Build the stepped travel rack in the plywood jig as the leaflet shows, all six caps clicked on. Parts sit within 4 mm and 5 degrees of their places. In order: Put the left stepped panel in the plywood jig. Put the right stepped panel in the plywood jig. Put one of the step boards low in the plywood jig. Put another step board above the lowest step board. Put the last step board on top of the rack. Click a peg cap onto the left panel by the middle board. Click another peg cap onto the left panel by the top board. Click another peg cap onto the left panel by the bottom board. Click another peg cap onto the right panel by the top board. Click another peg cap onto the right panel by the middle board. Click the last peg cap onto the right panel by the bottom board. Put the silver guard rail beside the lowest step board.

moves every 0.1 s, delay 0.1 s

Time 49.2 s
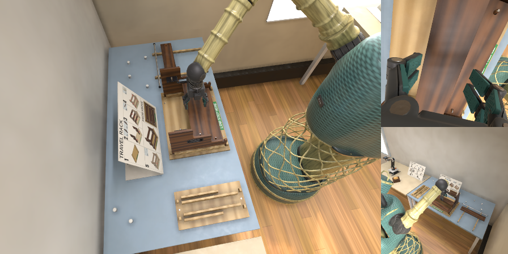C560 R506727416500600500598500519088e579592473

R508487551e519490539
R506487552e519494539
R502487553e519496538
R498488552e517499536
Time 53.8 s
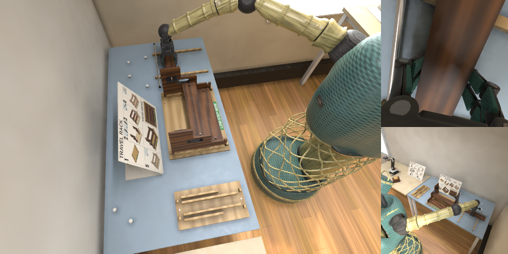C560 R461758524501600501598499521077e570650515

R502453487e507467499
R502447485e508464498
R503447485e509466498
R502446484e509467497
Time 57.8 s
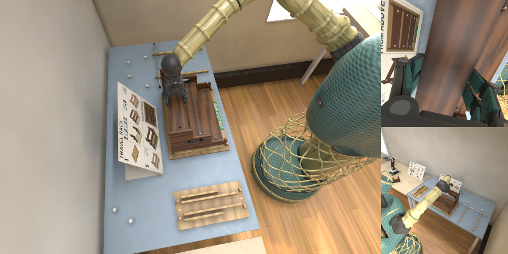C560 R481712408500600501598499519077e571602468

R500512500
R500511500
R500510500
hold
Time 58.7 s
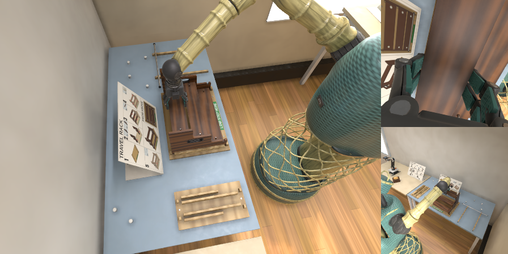C560 R481718408500600501598499519077e569604467

hold
hold
hold
hold
R500490500
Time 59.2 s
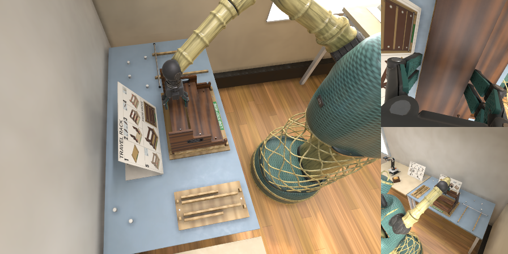C560 R481719407500600501598499519088e569605467

R500480500
R501468500
R501463500e510483501
R500466500e509484499
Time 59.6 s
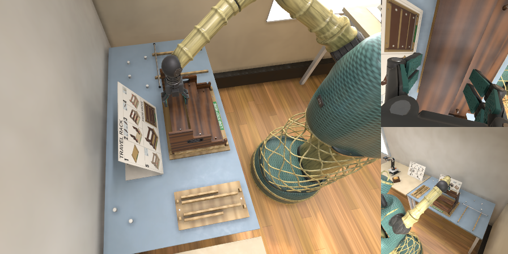C560 R481711408500600501598500519088e571601468

R500476499
R500489499
R500497500
hold
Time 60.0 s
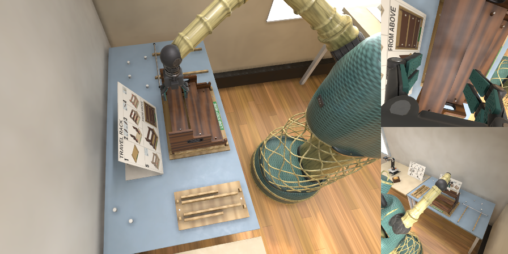C560 R481700408500600501598500519088e574597468

hold
hold
R500495500e500495499
R500488500e500488499
R500479499e501481500
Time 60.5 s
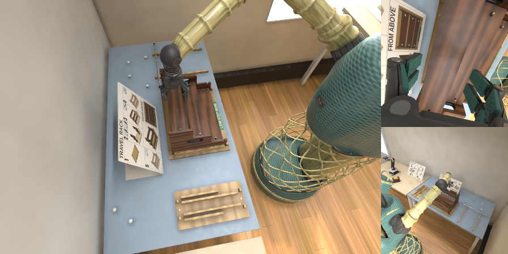C560 R481700408500600501598499519088e574596468

R501474499e501478501
R501474500e501477501
R500477500e500478500
R500479500e500479499
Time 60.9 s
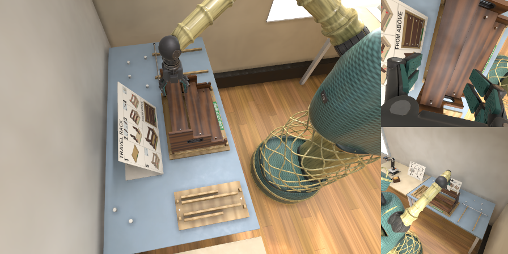C560 R481689408500600501598500519088e575587468

R500480499e500480500
R500483499e499481500
R500490500e498486499
hold
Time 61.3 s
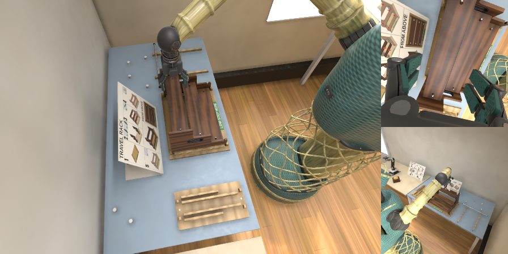C560 R481681407500600501598500519088e575578468

hold
hold
hold
hold
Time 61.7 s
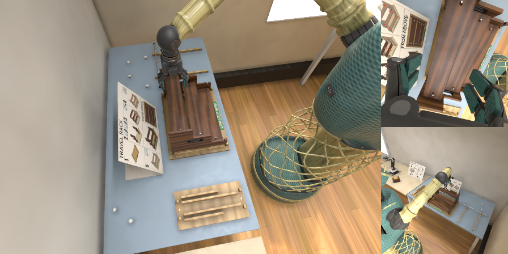C560 R481681408500600501598499519088e574577468

B501500503
B505500512
B511500525
R499501497 B516501537
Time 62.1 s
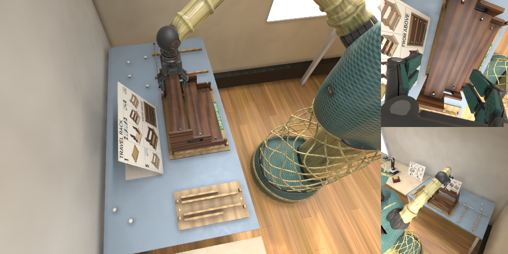C560 R480680405500600501598500520088e572577466

B521501548
R500500497 B525501557
R500499498 B528502565
B531502572
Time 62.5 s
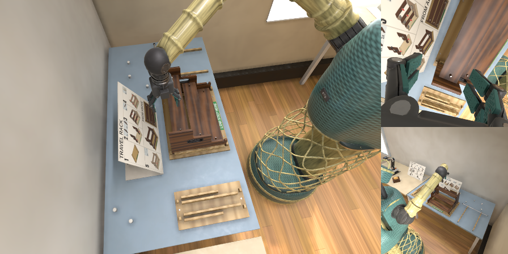C560 R472680374500600501594500533088e556577448

B533502574
R500500499 B534502577
R501500500500499500500 B534503578
R501499499 B533503576
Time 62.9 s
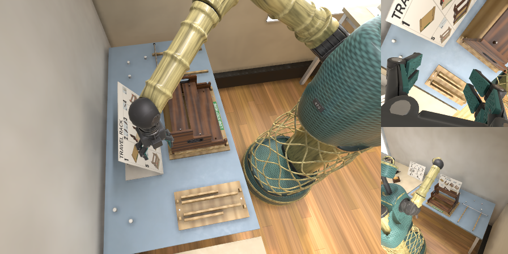C560 R469680323500600501585499553088e534577413

B531502570
B528502563
R501498503 B525502556
R501498502 B521501546
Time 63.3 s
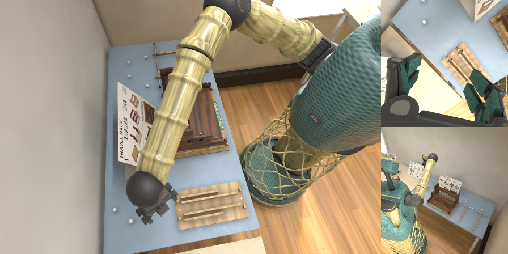C560 R477681274500600501571499571088e521577376

B515501534
R500499502 B510501524
R501498503 B505501512
R499499503
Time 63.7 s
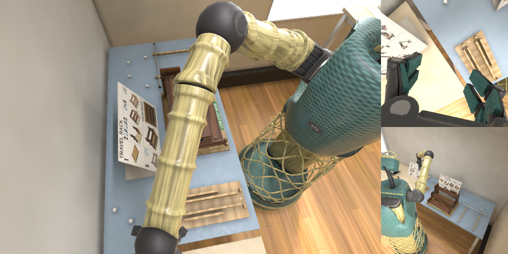C560 R485681250500600501563499578088e517577357

R499499503500501500500
hold
hold
R498490501 B500500500
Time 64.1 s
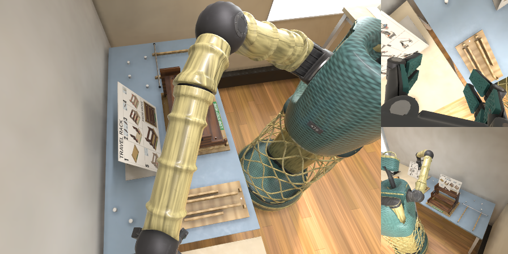C560 R484680250500600501563499578088e517577356

R493480504
R483477510500502500500
R474484515500505500494
R468500517500507500500e492503510
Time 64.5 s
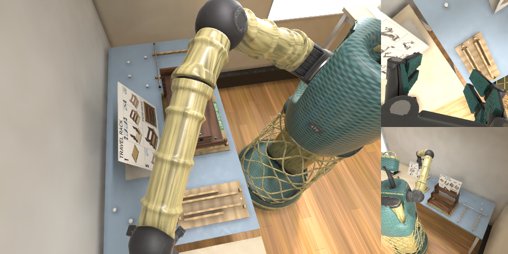C560 R481674252500600501564499577088e516575359

R468517517500509500484e490509506
R468531517500510500500e487516504
R467538517500510500490e485520503
R468542518500509500500e484522502
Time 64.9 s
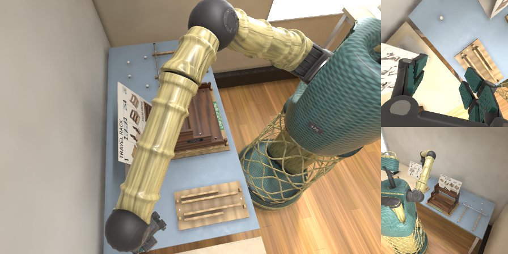C560 R467679259500600501573499568072e512579362

R468542517500509501490
R468542518500510501500
R468542518500510501490
R468542518500510501500e487526500
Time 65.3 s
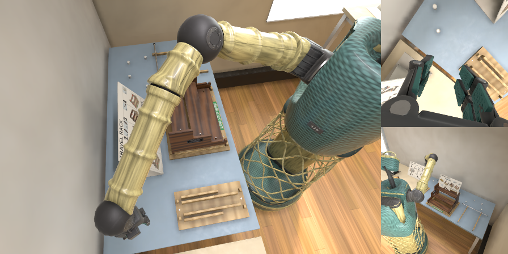C560 R453698267500600501582499557053e505590363

R468542517499509501493e487528499
R468542517499509501500e487529500
R468542518500510500500e486534501
R468541518500510500500e482541507
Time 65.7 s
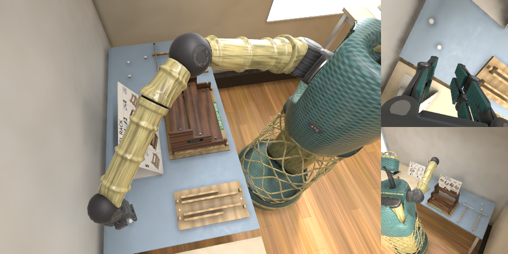C560 R439716274500600501589499545036e499602363

R468542518500510501500e483542508
R467542518499509501500e488539503
R469541516499509501500e491540499
R470540516500509501500e493542498
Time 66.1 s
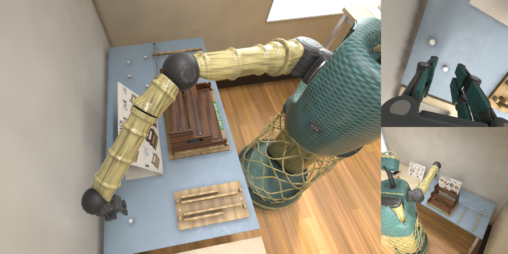C560 R425734282501600501595499532036e492620365

R472537515500509501500e496539497
R477529513500506501500
R485520508500503501500
R493509503
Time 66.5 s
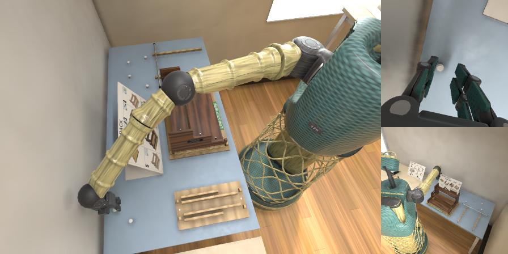C560 R413750289501600501598499520036e490638363

hold
hold
hold
hold
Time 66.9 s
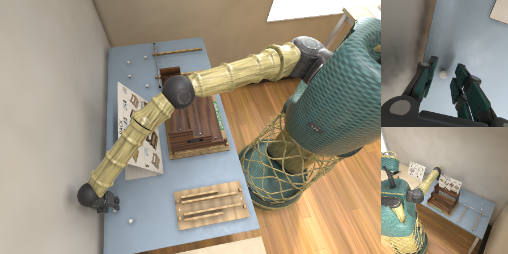C560 R411752290500600501598500519036e490641363

R501507501
R502514501
R502518500
R500515499499500500500
